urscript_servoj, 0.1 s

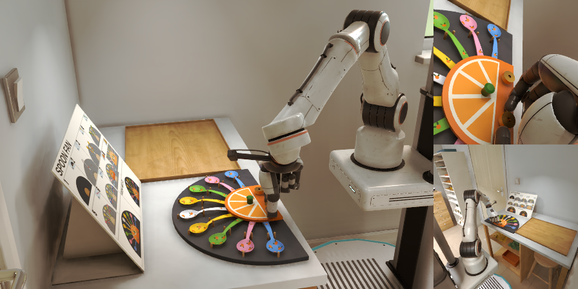R joints -44 34 85 -57 113 113, 494 296 26, 0 1 -100, -18 -98 -1, 15, tips 23 40 154, 25 89 156, 9 63 90, -14 59 80, -31 59 73. Torso joints 387. Base. Camera 732 1252 627, -10 -91 -39, -99 12 -2
servoj([-0.7744, 0.5879, 1.4754, -0.9933, 1.9706, 1.9645])
rq_move(228)
set_thumb([0.023, 0.040, 0.154])
set_index([0.025, 0.089, 0.156])
set_middle([0.009, 0.063, 0.090])
set_ring([-0.014, 0.059, 0.080])
set_little([-0.031, 0.059, 0.073])
set_torso([0.387])
set_base([0.000, 0.000, 0.0000])

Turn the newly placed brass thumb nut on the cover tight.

servoj([-0.8314, 0.4809, 1.6452, -1.0481, 1.7317, 1.8454])
rq_move(241)
set_thumb([0.024, 0.047, 0.154])
set_index([0.025, 0.085, 0.156])
set_middle([0.009, 0.062, 0.106])
set_ring([-0.013, 0.057, 0.094])
set_little([-0.031, 0.055, 0.085])
set_base([0.000, 0.000, 0.0001])
